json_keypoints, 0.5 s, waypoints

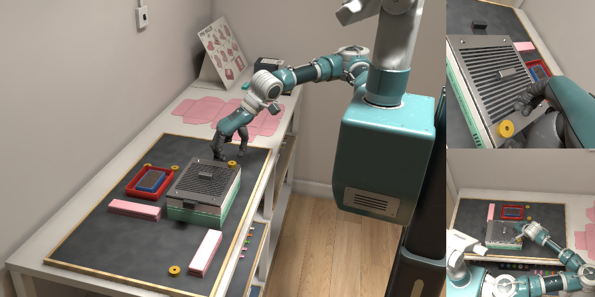R 435 -151 133, 0 -1 -100, 74 67 0, 40, tips 15 19 124, 24 74 125, 6 74 125, -10 40 66, -21 39 59. Base. Camera 20 855 743, 35 -81 -48, -91 -41 2
{"arm": {"points": [434.5, -150.0, 253.3, 412.4, -170.7, 133.4, 456.7, -130.6, 133.2], "thumb": [14.8, 19.2, 124.1], "index": [23.9, 74.0, 125.4], "middle": [6.0, 74.1, 125.3], "ring": [-10.3, 40.4, 65.7], "little": [-21.4, 39.4, 59.4]}, "base": [0.0, 0.0, 0.000]}

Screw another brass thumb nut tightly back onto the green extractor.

{"arm": {"points": [534.6, -149.4, 259.7, 509.6, -167.3, 139.8, 558.7, -132.2, 139.5], "thumb": [14.9, 18.8, 124.1], "index": [23.8, 73.7, 125.3], "middle": [6.0, 74.2, 125.3], "ring": [-10.4, 40.6, 65.7], "little": [-20.9, 39.4, 58.9]}}
